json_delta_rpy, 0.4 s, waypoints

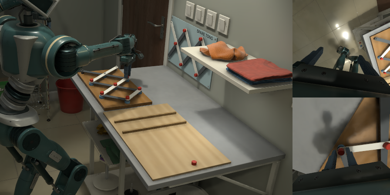R 601 -79 55, 0 0 -100, -94 -34 0, 29. L 331 358 253, 0 0 -100, 42 -91 0, 110. Base. Camera -916 -1443 862, 71 57 -42, 65 -76 7

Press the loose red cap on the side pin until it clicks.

{"right": {"position": {"x": 0.0, "y": 0.0, "z": 12.7}, "rotation": {"roll": 0.1, "pitch": 0.2, "yaw": -0.2}}, "left": {"position": {"x": -0.1, "y": 0.1, "z": 0.5}}, "base": {"forward": -0.4, "left": -0.2, "turn_left": 0.0}}
